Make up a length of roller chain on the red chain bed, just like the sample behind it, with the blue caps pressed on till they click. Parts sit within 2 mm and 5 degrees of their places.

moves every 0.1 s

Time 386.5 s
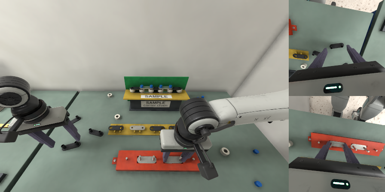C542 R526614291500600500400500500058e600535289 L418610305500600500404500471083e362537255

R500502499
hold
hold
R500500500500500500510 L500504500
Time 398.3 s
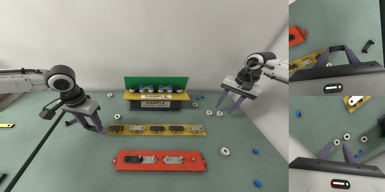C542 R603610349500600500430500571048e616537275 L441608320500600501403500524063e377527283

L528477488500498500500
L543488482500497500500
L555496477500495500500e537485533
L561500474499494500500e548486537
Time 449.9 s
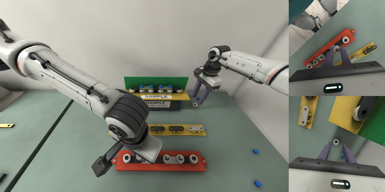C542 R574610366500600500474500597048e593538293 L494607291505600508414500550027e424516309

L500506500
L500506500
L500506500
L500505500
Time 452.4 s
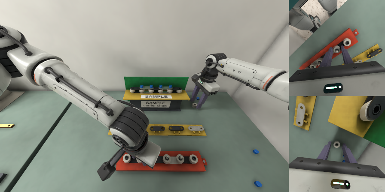C542 R574619365500600500474500597048e593541293 L494615291505600508414500550036e426521311

R500514500
R500506500
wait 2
R500500500500500500466
hold
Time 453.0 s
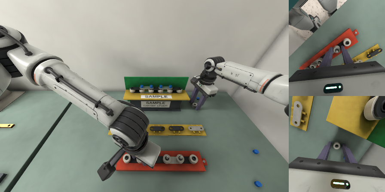C542 R574621365500600500474500597048e593543293 L494615291505600508414500550036e426521311

hold
hold
hold
hold
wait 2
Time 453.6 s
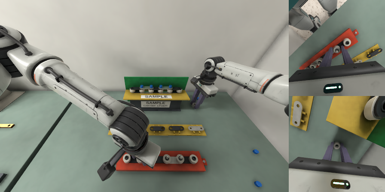C542 R574621365500600500474500597027e593543293 L494615291505600508414500550036e426521311

R500493500 L500493500
R500485500 L500485500
R500473499 L499477501
R500465496 L498474502500502500506
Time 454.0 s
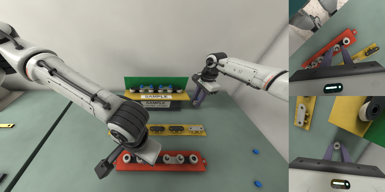C542 R574615365500600501474500597027e594540293 L494609291505600508414500550036e424518310

R500467487 L495481508499507500500
R500475476 L490492515499513501500
R498486461 L484498524499521502500
R495494449 L478500531498527502500
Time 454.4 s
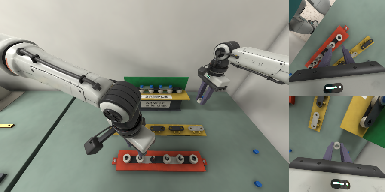C542 R573604355501600501474499597027e604534286 L490604297505600506425500566042e415517308

R491499441 L475500536498531502500
R486500438 L473500538499534503500e474507491
R480501437 L473501538499534503500e481505492
R474501439e515497481 L474501537500533503500
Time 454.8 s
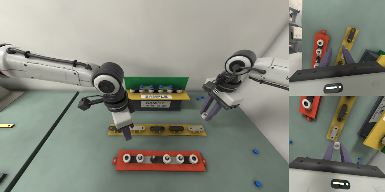C542 R568603329501600502474498597027e618533273 L478604313503600501465501594042e403521304

R466501443e507497491 L478504532500528503500
R459500448e497496503 L483506525501522502500
R453501454 L489506516501515501500
R447501460 L494505509501508501500
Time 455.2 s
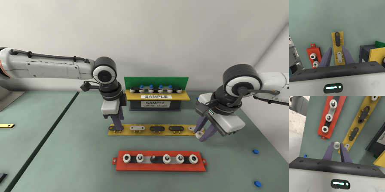C542 R551603306501600501474499597027e618532273 L471606324501600500498500600042e400524302

R442500467
R440501472
R439501478e448496539 L500500500500500500500
R440502484e446494534
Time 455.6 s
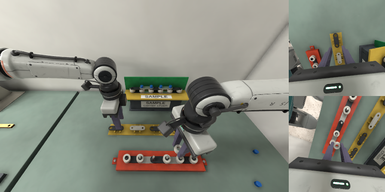C542 R526604294501600501474500597027e600530289 L470607325500600500501500600042e400524303

R448503490e450500526
R459505494e460505518
R474505497e475504510
R487504499e488501504
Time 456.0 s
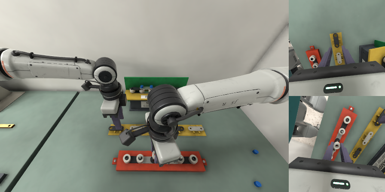C542 R508606291501600500474500597027e582531297 L470607325500600500501500600042e400524303

R495502500
hold
hold
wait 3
R500502500
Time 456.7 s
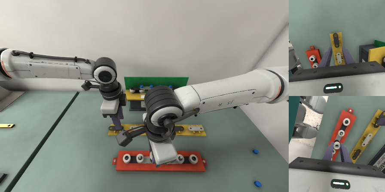C542 R507606290500600500474500597027e581530298 L470607325500600500501500600042e400524303

R500504500
R500506500
R500506500
R500506500
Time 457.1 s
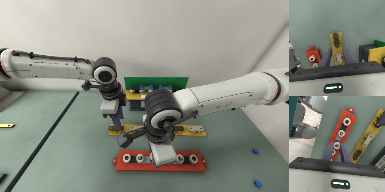C542 R507608291500600500474500597027e581532298 L470607325500600500501500600042e400524303

R500505500
R500505500
R500506500
R500506500
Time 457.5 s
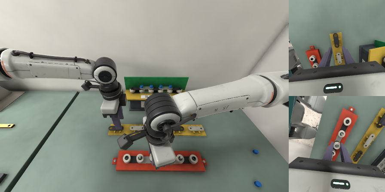C542 R507611290500600500474500597027e581533298 L470607325500600500501500600042e400524303

R500506500
R500505500
R500505500
R500506500
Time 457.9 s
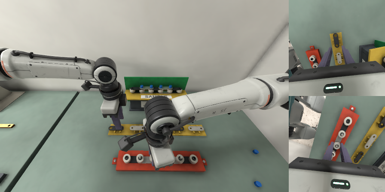C542 R507613291500600500474500597027e581534298 L470607325500600500501500600042e400524303

R500506500
R500506500
R500504500
R500502500
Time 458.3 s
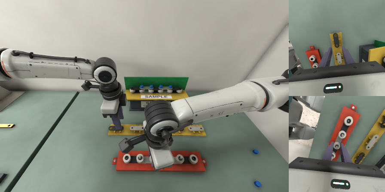C542 R507616290500600500474500597027e580536298 L470607325500600500501500600042e400524303

hold
hold
R500501500500500500510
R500501500500500500509
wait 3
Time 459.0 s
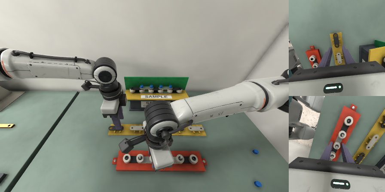C542 R507616290500600500474500597036e580536298 L470607325500600500501500600042e400524303

hold
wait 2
R500492500
R500484500
R501477501
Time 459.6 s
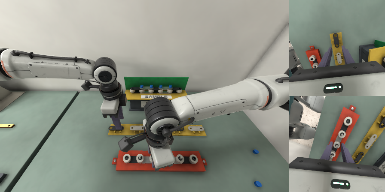C542 R507611291500600501474499597036e581533298 L470607325500600500501500600042e400524303

R503474502500500500506 L501500500
R512481505500502500500 L507500500
R523491510499503500500 L516500500
R538497517499505500500 L531500500
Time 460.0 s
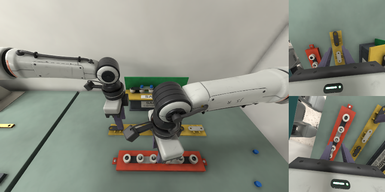C542 R512604293500600500477500597042e587530296 L474607325500600500501500600042e403524304

R550499522500507500500 L545500500
R558500525500508500500 L557500499e553499518
R562501527500508499500 L563500499e560499515
R562501528500508499500 L560500499e557501510
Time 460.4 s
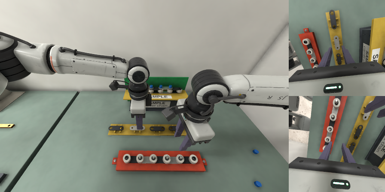C542 R536604304500600500488500599042e608532283 L497607325500600500501500600042e424524312

R560501526500508499500 L551500499
R551504522500507499500 L536500500
R540507517501506499500 L521500500
R525506512501504499500e508500489 L509500501
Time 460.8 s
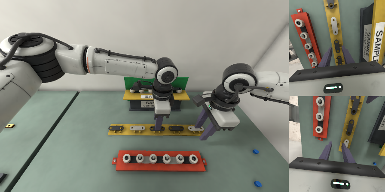C542 R558606313500600500499500600042e620534270 L513607324500600500501500600042e440526313

R513504507
R505502503
L500499500
hold
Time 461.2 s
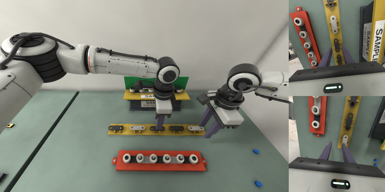C542 R562607315500600500500500600042e621533269 L514606325500600500500500600042e441525313

hold
L500505500
L500511500
L500520500
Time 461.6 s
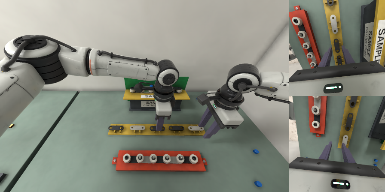C542 R562607315501600500500500600042e621533269 L514610325500600500500500600042e441527313

L500525500e503509501
L500522500e504508501
L500514501
L500507500
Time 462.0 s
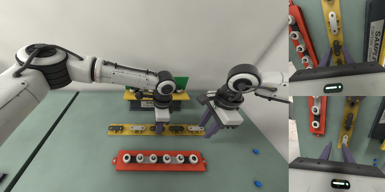C542 R562607315501600500500500600042e621533269 L514618325500600500500500600042e442531314

hold
hold
L500499500500500500468
hold
hold
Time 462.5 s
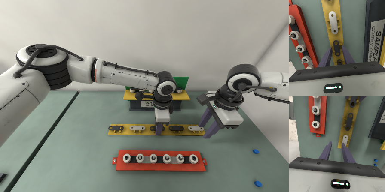C542 R562607315501600500500500600042e621533269 L514618325500600500501500600042e442531314

hold
hold
hold
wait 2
L500493500
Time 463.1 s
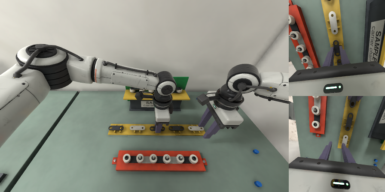C542 R562607315501600500500500600042e621533269 L514618325500600500500500600023e442531314

L500484500
L500473499
L500468495
L499474483
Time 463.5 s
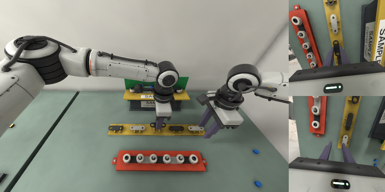C542 R562607315500600500500500600042e621533269 L514608324500600500500500600023e441526313

L499485468e498484497
L499494453
L499499443
L499503445
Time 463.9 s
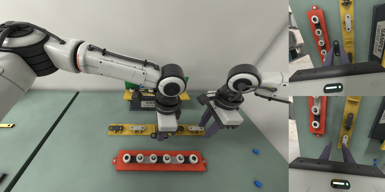C542 R562607315500600500500500600042e621533269 L514604305500600501500499600023e440521312

L499505453
L500505469
L500504484
L500503493e504498499
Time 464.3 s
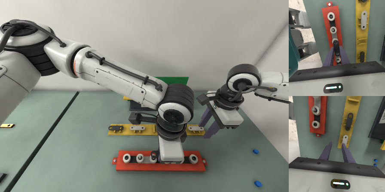C542 R562607315500600500500500600042e621533269 L513606291500600500500500600023e443520312

hold
hold
hold
hold
hold
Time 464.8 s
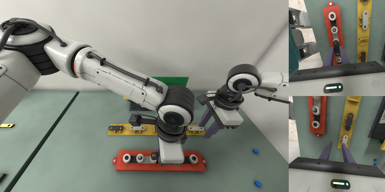C542 R562607315501600500500500600042e621533269 L513606290500600500500500600023e444520312

L500502501
L500504501
L500505500
L500506499
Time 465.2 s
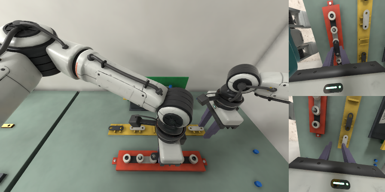C542 R562607315501600500500500600042e621533269 L514608290500600500500500600023e444521312

L500506499
L500506500
L500505501
L500505500
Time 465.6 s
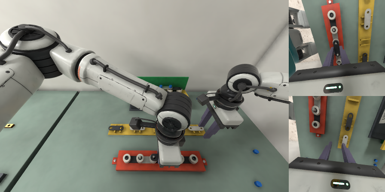C542 R562607315501600500500500600042e621533269 L513610290500600500501500600023e444522312

L500506500
hold
L500501500
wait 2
L500501500500500500510
L500501500500500500508
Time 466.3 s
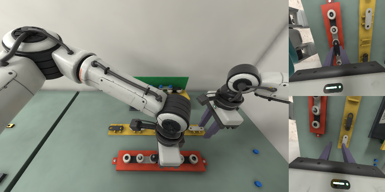C542 R562607315501600500500500600042e621533269 L513612290500600500500500600023e445523312

hold
hold
hold
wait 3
L500493500
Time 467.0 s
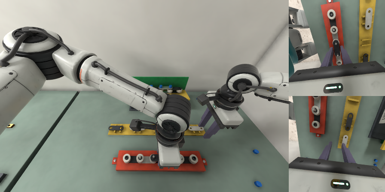C542 R562607315501600500500500600042e621533269 L513612290500600500500500600031e445523312

R499500500 L500487500
R494500502 L497483502
R487500506 L493482505500500500511
R474500511 L484488512
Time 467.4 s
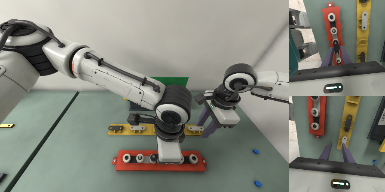C542 R559607316501600500500500600042e619533272 L512605291500600500500500600031e442520312

R462500515 L474496519
R457500518 L461500527e457498497
R459500517 L452500533
R469500512 L449499536
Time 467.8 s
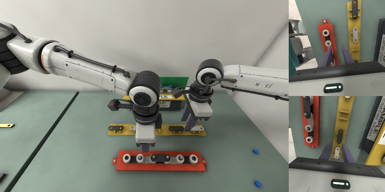C542 R542607323501600500500500600042e606533285 L496604302501600500501500600042e423519310

R481500508500501501500 L447500537
R492500504 L447501537
L450502535e460504482
R500499500 L458504530
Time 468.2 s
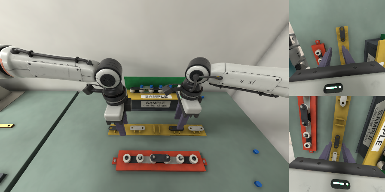C542 R537607325500600500501500600042e602533288 L474604318501600500501500600042e401523303

L468506523
R500500500 L480506515
L489504508
L496502503
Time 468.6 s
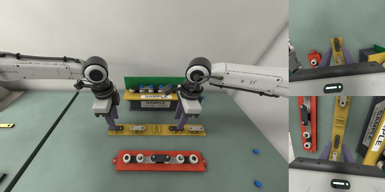C542 R537607325500600500501500600042e602533288 L464607325501600500501500600042e394525299

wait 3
L500500500
hold
hold
R500500499
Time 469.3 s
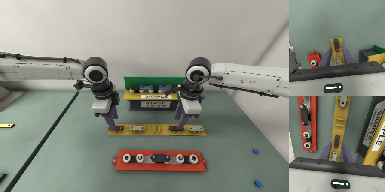C542 R537607325500600500501500600042e602533288 L463607325500600500501500600042e394525299

hold
hold
hold
R500505500
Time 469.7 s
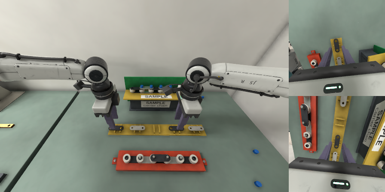C542 R537607325500600500501500600042e602533288 L464607325500600500501500600042e394525299

R501511500
R501519500
R500524500
R499522499
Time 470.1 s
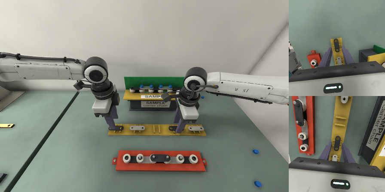C542 R537616325500600500501500600042e602537288 L464607325500600500500500600042e394525299

R500514500
R501507500
hold
R500500500
R500500500500500500468
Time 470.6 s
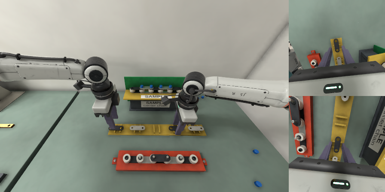C542 R537618325500600500501500600042e602539288 L464607325500600500500500600042e394525299

hold
hold
hold
hold
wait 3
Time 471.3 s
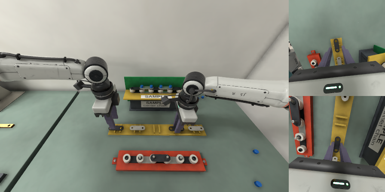C542 R537618325500600500501500600023e602539288 L464607325500600500500500600042e394525299

R500493500
R500484500
R500473499e502483498
R500467494
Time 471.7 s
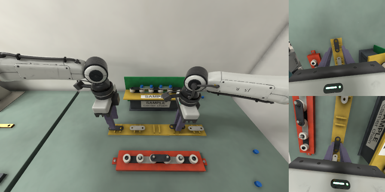C542 R537612325500600500501500600023e602535288 L463607325500600500500500600042e394525299

R500474482
R501485469
R502494453
R502499443
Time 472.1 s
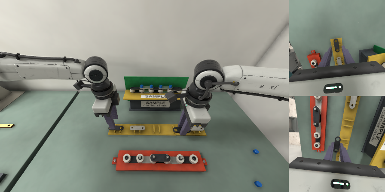C542 R538604312500600501501499600023e607531283 L464607325500600500500500600042e394525299

R502503444
R502505453
R501506469
R500505484
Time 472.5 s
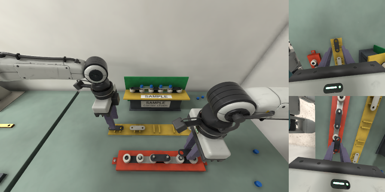C542 R538605292500600501501499600023e612532279 L464607326500600500500500600042e394525299

R500503494
hold
hold
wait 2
R500500500
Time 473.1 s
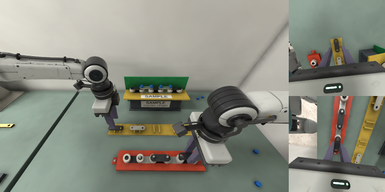C542 R539606290500600500501500600023e613532279 L464607325500600500500500600042e394525299

R500502500
R500504500e498499501
R500505500e498498501
R500505500
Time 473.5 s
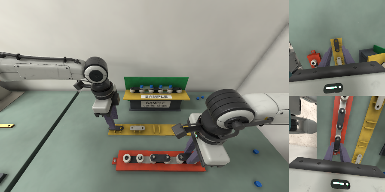C542 R539608290500600500501500600023e612532279 L464607325500600500501500600042e394525299

R500506500
R500506500
R500506500
R500505500
